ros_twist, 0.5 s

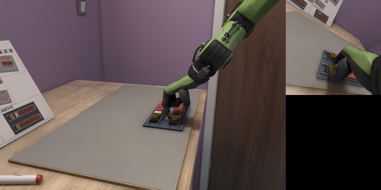R 280 -441 43, 1 1 -100, 20 -98 0, 9, tips 14 30 124, 16 64 125, 7 44 68, -10 40 60. Base. Camera 847 -32 320, -69 -67 -29, -70 72 0

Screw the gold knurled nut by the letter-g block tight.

twist: {linear: {x: -0.002, y: 0.001, z: 0.000}, angular: {x: -0.01, y: -0.01, z: -0.63}}
gripper: {position: 0.012}
thumb: {thumb_x: -0.007, thumb_y: -0.036, thumb_z: 0.008}
index: {index_x: -0.001, index_y: 0.032, index_z: 0.010}
middle: {middle_x: 0.000, middle_y: 0.000, middle_z: 0.002}
ring: {ring_x: 0.000, ring_y: 0.001, ring_z: 0.002}
cmd_vel: {linear: {x: 0.000, y: 0.000}, angular: {z: 0.000}}
